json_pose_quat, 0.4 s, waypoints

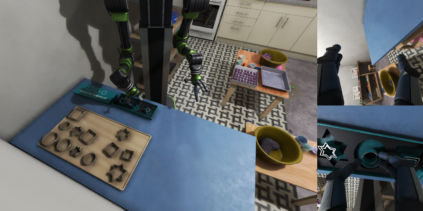R 399 -155 840, 0 1 -100, -19 -98 -1, 37, tips 0 -27 145, 12 27 147, -12 26 147. L 422 274 941, 94 14 -32, -31 -5 -95, 126, tips 0 75 145, 12 -74 147, -12 -74 147. Base. Camera 1058 -22 1612, -64 3 -77, 3 100 1
{"right": {"position": [0.399, -0.155, 0.840], "rotation": [0.003, -0.996, 0.093, 0.001], "gripper": 0.037, "thumb": [0.000, -0.027, 0.145], "index": [0.012, 0.027, 0.147], "middle": [-0.012, 0.026, 0.147]}, "left": {"position": [0.422, 0.274, 0.941], "rotation": [0.443, -0.615, 0.530, -0.381], "gripper": 0.126, "thumb": [0.000, 0.075, 0.145], "index": [0.012, -0.074, 0.147], "middle": [-0.012, -0.074, 0.147]}, "base": [0.000, 0.000, 0.000]}

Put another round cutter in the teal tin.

{"right": {"position": [0.398, -0.155, 0.832], "rotation": [0.003, -0.996, 0.094, 0.000], "gripper": 0.022, "thumb": [0.000, -0.021, 0.143], "index": [0.012, 0.022, 0.146], "middle": [-0.012, 0.021, 0.146]}, "left": {"position": [0.421, 0.274, 0.941]}}
